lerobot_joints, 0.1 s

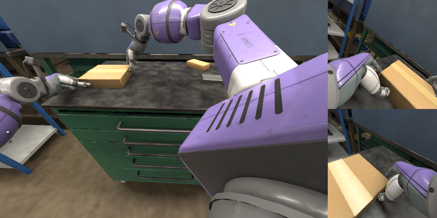R joints -20 129 41 61 -59 48 -148, 669 -416 1017, 10 37 -92, 90 -44 -8, 22, tips 11 30 124, 12 90 124, 6 43 74, -10 40 66. L joints 113 0 -71 50 -105 29 -112, 713 -204 1006, 0 -89 -46, -100 -1 0, 28, tips 14 -18 124, 14 -77 125, 6 -44 68, -10 -41 60. Torso joints 333. Camera 164 -67 1223, 47 -61 -64, -79 -61 0
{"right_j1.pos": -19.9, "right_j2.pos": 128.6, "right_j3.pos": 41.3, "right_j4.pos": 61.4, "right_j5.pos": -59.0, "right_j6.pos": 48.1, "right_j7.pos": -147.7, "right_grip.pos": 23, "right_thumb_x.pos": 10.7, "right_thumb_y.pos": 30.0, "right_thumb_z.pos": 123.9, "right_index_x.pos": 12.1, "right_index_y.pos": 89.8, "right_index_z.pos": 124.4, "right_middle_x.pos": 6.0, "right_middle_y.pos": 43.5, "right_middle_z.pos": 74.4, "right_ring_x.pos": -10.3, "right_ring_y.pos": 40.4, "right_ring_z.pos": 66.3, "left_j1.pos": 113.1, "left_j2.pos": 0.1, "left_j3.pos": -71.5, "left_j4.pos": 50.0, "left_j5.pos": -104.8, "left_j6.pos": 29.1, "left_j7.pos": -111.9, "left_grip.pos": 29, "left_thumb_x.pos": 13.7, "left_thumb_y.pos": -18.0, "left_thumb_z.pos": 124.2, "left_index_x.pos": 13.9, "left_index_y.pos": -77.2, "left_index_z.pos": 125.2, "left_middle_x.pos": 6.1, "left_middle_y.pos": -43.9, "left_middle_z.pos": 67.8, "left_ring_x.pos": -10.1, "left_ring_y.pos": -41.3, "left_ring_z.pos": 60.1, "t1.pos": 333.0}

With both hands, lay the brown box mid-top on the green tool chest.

{"right_j1.pos": -20.2, "right_j2.pos": 128.9, "right_j3.pos": 41.6, "right_j4.pos": 61.6, "right_j5.pos": -58.5, "right_j6.pos": 48.0, "right_j7.pos": -147.9, "right_grip.pos": 18, "right_thumb_x.pos": 15.2, "right_thumb_y.pos": 31.7, "right_thumb_z.pos": 124.3, "right_index_x.pos": 15.1, "right_index_y.pos": 84.8, "right_index_z.pos": 125.4, "right_middle_x.pos": 6.0, "right_middle_y.pos": 43.5, "right_middle_z.pos": 74.8, "right_ring_x.pos": -10.3, "right_ring_y.pos": 40.4, "right_ring_z.pos": 66.4, "left_j1.pos": 113.1, "left_j2.pos": -0.7, "left_j3.pos": -71.4, "left_j4.pos": 49.5, "left_j5.pos": -104.2, "left_j6.pos": 29.0, "left_j7.pos": -112.5, "left_grip.pos": 13, "left_thumb_x.pos": 16.0, "left_thumb_y.pos": -24.2, "left_thumb_z.pos": 123.6, "left_index_x.pos": 15.7, "left_index_y.pos": -68.5, "left_index_z.pos": 124.7, "left_middle_x.pos": 6.1, "left_middle_y.pos": -43.9, "left_middle_z.pos": 67.7, "left_ring_x.pos": -10.0, "left_ring_y.pos": -41.3, "left_ring_z.pos": 60.0, "t1.pos": 332.9}
